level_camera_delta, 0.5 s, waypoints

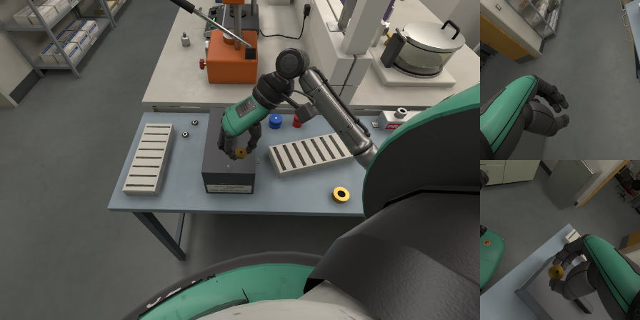R 3 429 331, 2 100 -2, -96 1 -29, 20, tips 15 29 124, 24 64 126, 6 64 125, -10 42 56, -22 41 51. L -550 353 39, -2 100 0, 48 1 -88, 9, tips 14 -35 124, 23 -59 126, 6 -59 125, -10 -41 66, -21 -40 59. Base. Head -29 54. Camera 630, 0 81 58, 100 0 0

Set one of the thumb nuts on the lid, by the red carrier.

R469524504501494502486t503520494i498488497m500492497r500500500l501500500 L501499499500500500499m501500500r500500500l500500500 B500500500
